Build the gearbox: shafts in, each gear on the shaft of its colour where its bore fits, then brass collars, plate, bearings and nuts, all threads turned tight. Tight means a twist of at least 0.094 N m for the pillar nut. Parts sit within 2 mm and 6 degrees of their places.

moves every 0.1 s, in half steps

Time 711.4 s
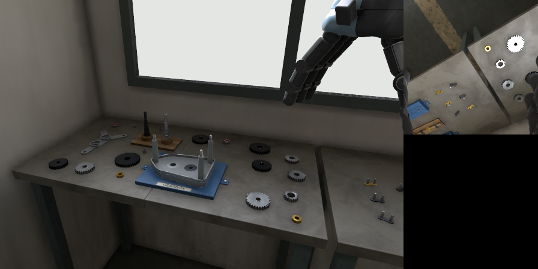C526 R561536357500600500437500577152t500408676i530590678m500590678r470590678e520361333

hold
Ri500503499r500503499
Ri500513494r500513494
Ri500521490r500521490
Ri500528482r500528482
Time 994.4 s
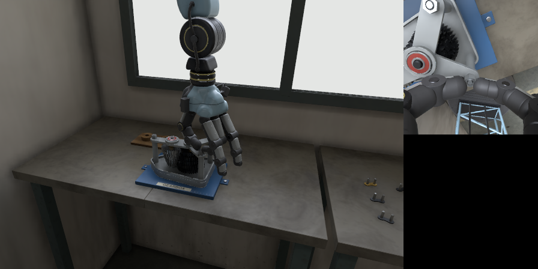C526 R501585408500600500573500432007t500483659i530595676m500514662r470595676e478403405

Rm500502500
Rt500495500i500509496m500505500r500509496
Ri500518490m500505499r500517491
Rt500498499i500523486r500520488
Ri500519487m500501499r500520486
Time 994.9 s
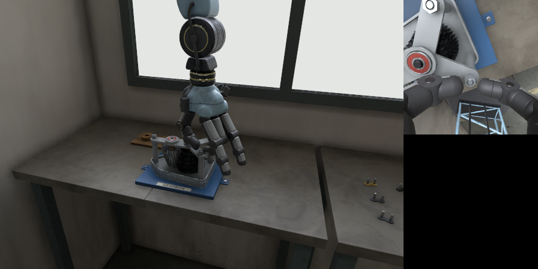C526 R501585408500600500573500431016t500479659i530610669m500519661r470609669e478403405

Ri500513490m500500499
Ri500508493r500510492
hold
R500498500r500503497
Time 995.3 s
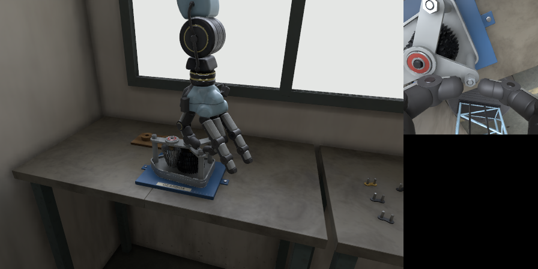C526 R501585408500600500573500431016t500479658i530622659m500518660r470622659e478403405

R500484500t500497500i500502499m500504500
R500462500t500493500m500507500r500501499
R496436510t500490500m500510500
R490418526t500488501m500511500
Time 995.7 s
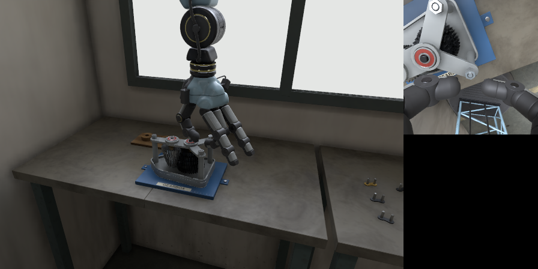C526 R501579408500600500573500431027t500474658i530625657m500524660r470624657e474397404

R483412542t500488501m500511501
R478416556e373456506
R477420566t500495501m500505501
R476422568
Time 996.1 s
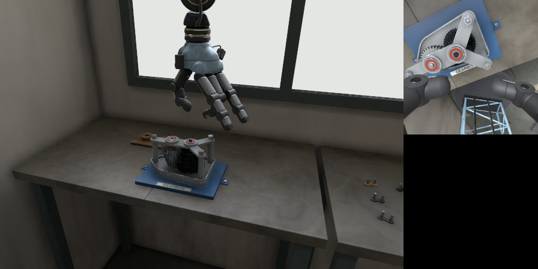C526 R497561419499600500573501431048t500464658i530625657m500534661r470624657e451387405

R479432559
R485450546
R491470530
R496488513500500500500
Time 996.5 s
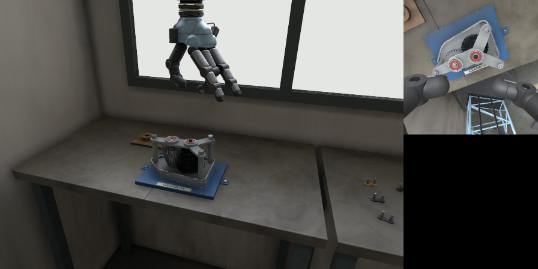C526 R494551428500600500573500432049t500463659i530625657m500535661r470624657e438383403

R500496503
hold
hold
hold
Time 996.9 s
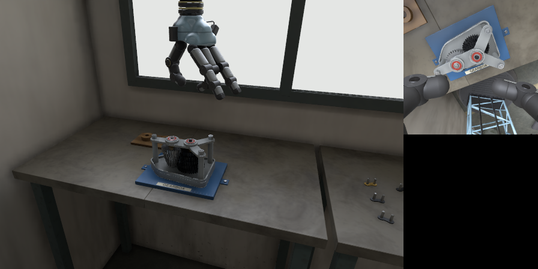C526 R493550429500600500573500431049t500463659i530625657m500535661r470624657e438382403

hold
hold
hold
hold
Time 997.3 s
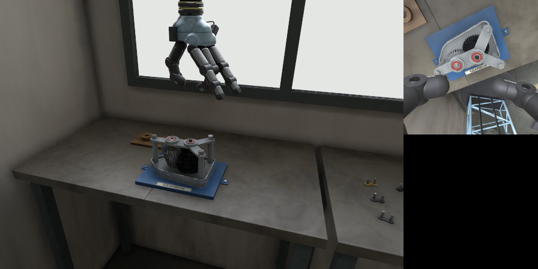C526 R493550429500600500573500432049t500463659i530625657m500535661r470624657e438382403

hold
hold
hold
hold
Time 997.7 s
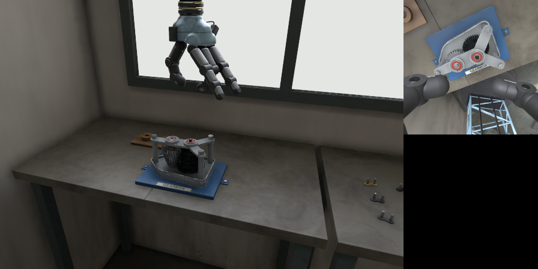C526 R493550429500600500573500432049t500463659i530625657m500535661r470624657e438382403

done
